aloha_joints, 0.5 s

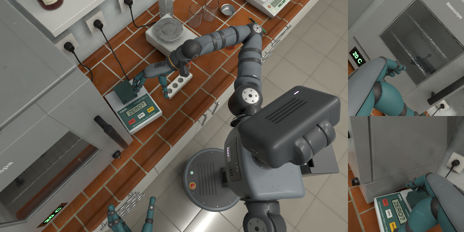R joints 94 107 -79 133 -89 48 -135, 377 -272 199, 22 43 -87, 97 -14 18, 96, tips 15 -12 123, 21 102 125, 4 106 125, -13 107 122, -28 103 103. L joints 45 86 -50 130 61 4 111, 425 116 282, 15 -99 -1, -99 -15 -5, 96, tips 15 12 123, 21 -106 124, 4 -106 125, -13 -107 122, -28 -104 102. Torso joints 750. Camera 312 89 958, -2 -33 -94, -100 4 1
[0.780, 1.507, -0.869, 2.275, 1.066, 0.065, 1.932, 1.00, 0.015, 0.012, 0.123, 0.021, -0.106, 0.124, 0.004, -0.106, 0.125, -0.013, -0.107, 0.122, -0.028, -0.104, 0.102, 1.641, 1.874, -1.380, 2.325, -1.555, 0.842, -2.365, 1.00, 0.015, -0.012, 0.123, 0.021, 0.102, 0.125, 0.004, 0.106, 0.125, -0.013, 0.107, 0.122, -0.028, 0.103, 0.103, 0.750]

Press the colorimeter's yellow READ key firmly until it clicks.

done
